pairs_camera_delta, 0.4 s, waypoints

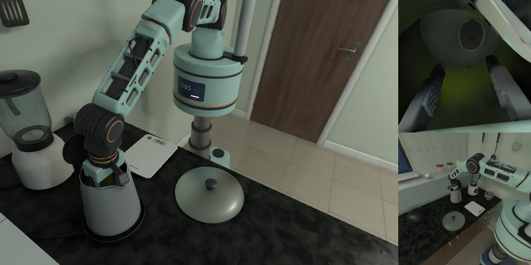R -256 154 634, -20 74 64, -49 49 -72, 53. Camera 662, 8 -80 -60

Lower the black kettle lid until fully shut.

position x=+27 y=-102 z=-89 grip=-9
